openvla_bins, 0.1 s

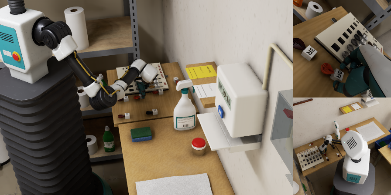R -27 -20 2169, 3 79 61, -33 -57 75, 18, tips 15 24 124, 15 70 125, 6 44 74, -10 40 66, -21 39 60. Base. Camera 2092, -5 -81 -58

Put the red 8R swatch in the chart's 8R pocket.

128 129 129 128 128 128 35 128 129 128 128 127 128 128 128 128 128 128 128 128 128 128 128 128 128
